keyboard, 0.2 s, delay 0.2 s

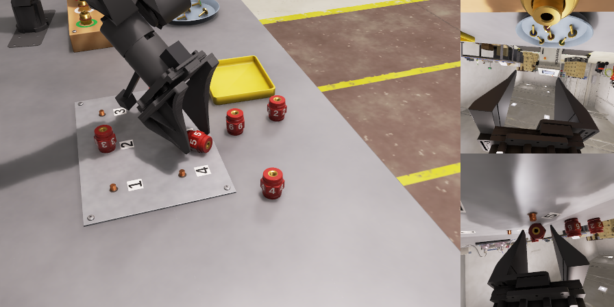R -64 414 554, 64 67 -38, 51 1 86, 48. L -162 328 1043, 89 46 4, -2 -7 100, 75. Camera 435, -1 63 78, 100 2 0

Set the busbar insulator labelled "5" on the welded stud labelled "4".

R> x13
